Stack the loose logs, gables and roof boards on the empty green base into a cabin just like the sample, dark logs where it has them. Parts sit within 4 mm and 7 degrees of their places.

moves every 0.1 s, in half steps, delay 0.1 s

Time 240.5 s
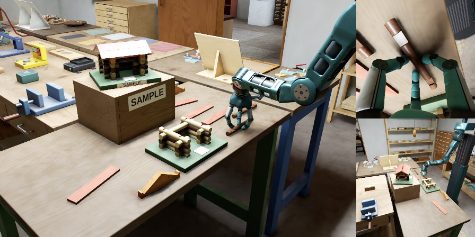C526 R566657562500600500478500403032t500477653i521512653m478513652e604591495

hold
hold
hold
hold
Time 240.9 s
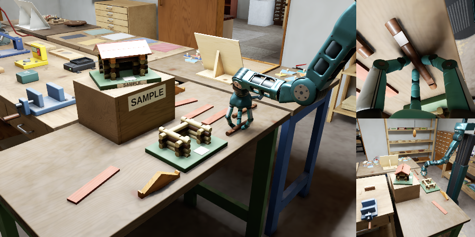C526 R566657561500600500478500403026t500479651i520511652m482510651e604591495

R500488500
R500474500
R497456497
R492438493
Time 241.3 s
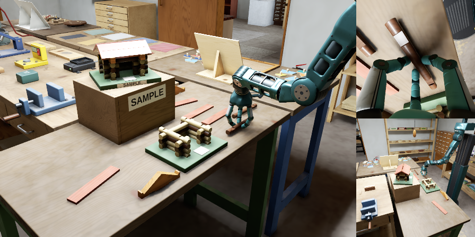C526 R566654562500600500478500403026t500479651i520511652m482510651e605591494

R479420479
R460412463m503499499
R439422445m503499499
R424442432m503499499
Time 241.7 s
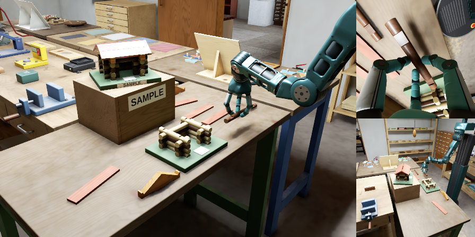C526 R561638557500600500478500403026t500479651i520511652m482510651e603591493

R415464421m503499499
R410480420m503499499
R412492419m503499499
R412498419m503499499
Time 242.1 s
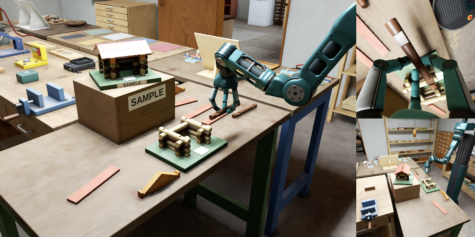C526 R543629541500600500478500403026t500479651i520511652m482510651e594589490

R410502417500500500500m503499499
R412504419m503500499
R424508432m503500499
R441510446m503500499
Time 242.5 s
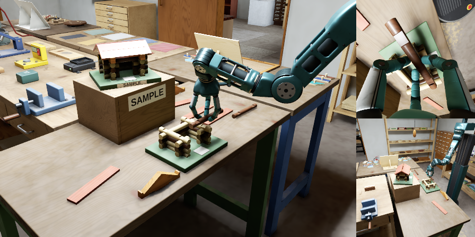C526 R524630523501600501478501403026t500479651i520511652m482510651e582584485

R460512463m503500499
R479512479m503500499
R492508491m503500499
Rm503500499
